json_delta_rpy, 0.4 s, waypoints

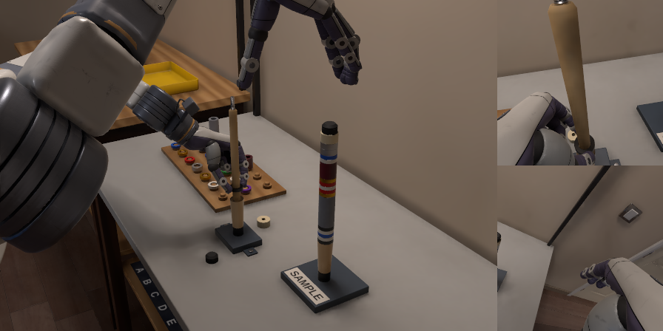R 556 -188 1226, 0 0 -100, 100 0 0, 96, tips 15 -12 123, 21 106 124, 4 106 125, -13 107 122, -28 104 102. L 542 212 875, 23 -44 -87, -89 -45 0, 11, tips 15 -29 124, 15 -65 126, 6 -45 63, -10 -43 56, -22 -42 51. Base. Camera 386 -806 1424, 16 88 -44, 98 -19 -3

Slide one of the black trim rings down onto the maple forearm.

{"right": {"position": {"x": 0.0, "y": 0.1, "z": 0.1}}, "left": {"position": {"x": 0.1, "y": 0.0, "z": -24.2}, "rotation": {"roll": 0.0, "pitch": -0.2, "yaw": 0.2}, "grip": 0.00, "thumb": {"thumb_x": 1.0, "thumb_y": -15.3, "thumb_z": -4.0}, "index": {"index_x": 1.9, "index_y": 15.1, "index_z": -4.1}, "middle": {"middle_x": 0.0, "middle_y": 0.0, "middle_z": -0.1}, "ring": {"ring_x": -0.1, "ring_y": -0.3, "ring_z": -0.3}, "little": {"little_x": 0.7, "little_y": 0.8, "little_z": -0.1}}, "base": {"forward": 0.0, "left": 0.1, "turn_left": 0.0}}
